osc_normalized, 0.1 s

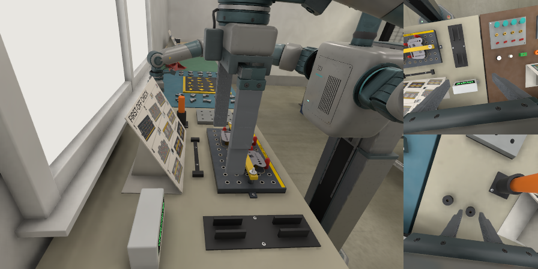R 771 -334 33, -1 0 -100, -26 97 0, 50. L 570 431 313, 0 0 -100, 0 100 0, 128. Base. Camera 641 722 485, -9 -87 -49, -100 7 6

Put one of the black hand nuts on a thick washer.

[0.002, -0.009, -0.037, 0.000, 0.000, 0.000, 0.22, 0.000, 0.000, 0.000, 0.000, 0.000, 0.000, -1.00, 0.000, 0.000, 0.000]
